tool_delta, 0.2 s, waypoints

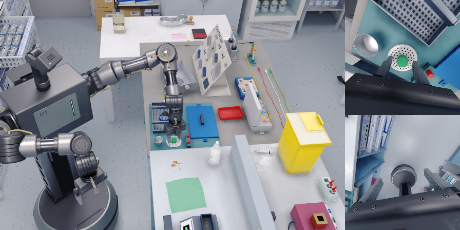R -278 1279 781, 0 100 0, -74 0 -68, 110. L 64 1494 1265, 0 100 0, 89 0 45, 53. Base. Camera 1532, 3 72 69, 100 -4 0

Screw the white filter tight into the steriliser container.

R500500500 L500500507500500500500 B500500500
